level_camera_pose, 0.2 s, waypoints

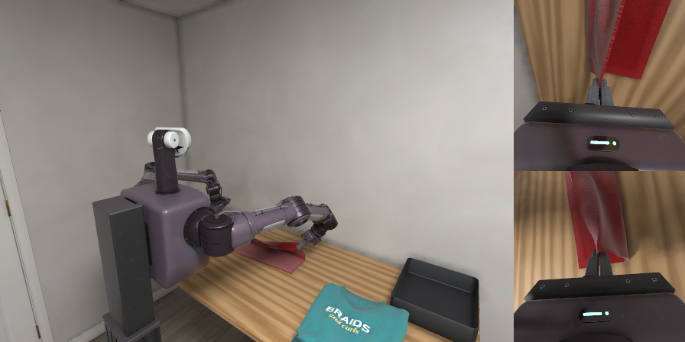R 208 680 1184, -57 78 26, 64 22 73, 3. L -212 655 1469, 17 96 23, -55 29 -79, 3. Base. Camera 779, 0 24 97, 100 0 0
R552670546443578526564522573003 L447664617517596523445529421003 B500500500

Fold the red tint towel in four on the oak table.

R551672544442578524564526572000 L445666614520594527446534423000
